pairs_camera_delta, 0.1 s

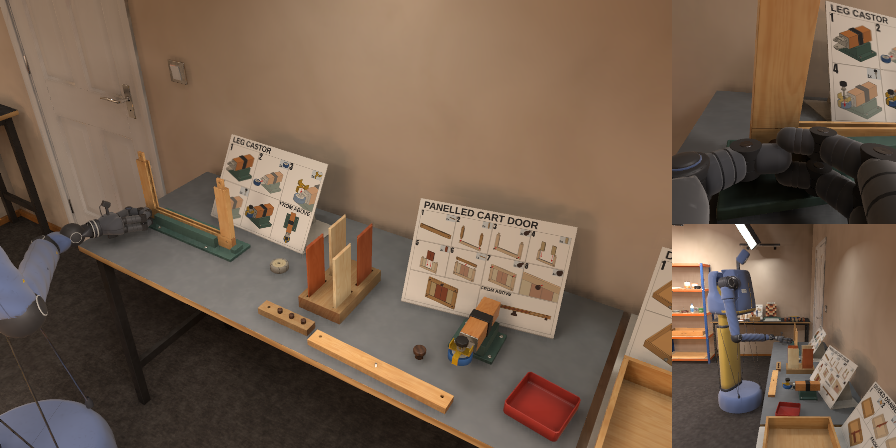R -654 -38 2021, 75 -28 60, 66 34 -67, 0, tips 0 -6 155, 15 3 158, -15 3 158. Base. Camera 1101, -2 -84 -54

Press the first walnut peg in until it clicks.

position x=+8 y=-4 z=+6 rotation rx=+0.1 ry=+0.1 rz=+0.1 thumb thumb_x=+0 thumb_y=+8 thumb_z=-4 index index_x=+0 index_y=-6 index_z=-3 middle middle_x=+0 middle_y=-6 middle_z=-3 | base forward=+0 left=+0 turn_left=+0.0
